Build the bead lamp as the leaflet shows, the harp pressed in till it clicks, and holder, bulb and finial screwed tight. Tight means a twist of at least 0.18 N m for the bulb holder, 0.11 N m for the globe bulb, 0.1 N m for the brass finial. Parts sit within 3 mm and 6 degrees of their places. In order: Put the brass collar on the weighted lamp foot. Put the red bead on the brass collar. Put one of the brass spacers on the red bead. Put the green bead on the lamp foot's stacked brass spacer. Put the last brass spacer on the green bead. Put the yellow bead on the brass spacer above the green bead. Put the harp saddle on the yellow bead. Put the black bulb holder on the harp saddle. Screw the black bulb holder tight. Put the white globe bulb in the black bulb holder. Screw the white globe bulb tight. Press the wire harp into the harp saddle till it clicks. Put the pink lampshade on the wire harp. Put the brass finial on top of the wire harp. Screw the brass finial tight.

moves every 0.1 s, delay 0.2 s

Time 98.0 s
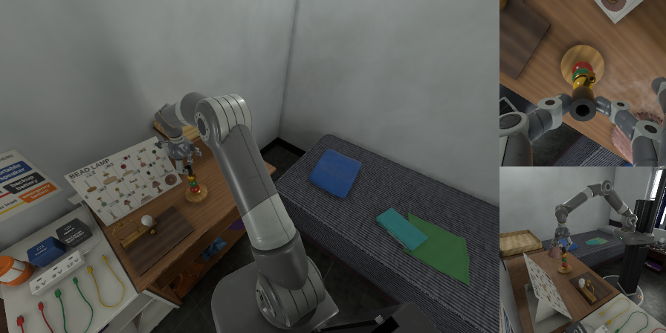C547 R424667403500600500522500598025t500475675i530595676m500524678r470596676e485558336

R502500500500552500500
R502500499500552500500
R502500499500552500500
R502500499500552500500
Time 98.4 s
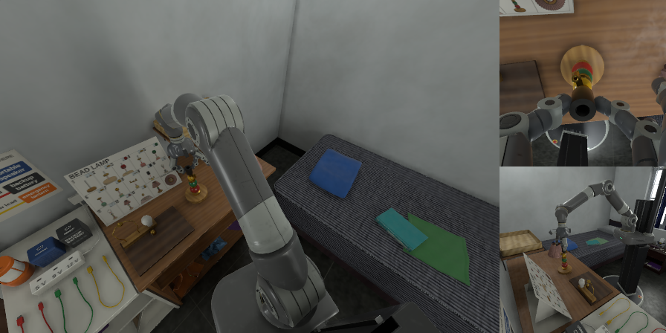C547 R424667404500600500585500553025t500475675i530595676m500523678r470596676e480557333

R501500499500552500500
R501499499499552500500e490502493
R501499499499551500500
R501499499500543500500
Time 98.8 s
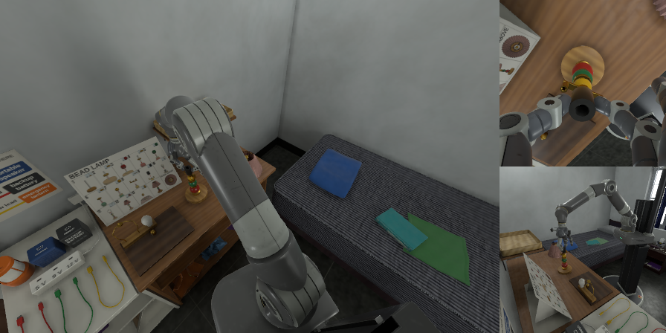C547 R424667404500600501597501476025t500474675i530595676m500523678r470596676e475557329

R500499499500523500500
hold
R500499499500500500500
R500499499t500520492i500499500m500468486r500498501
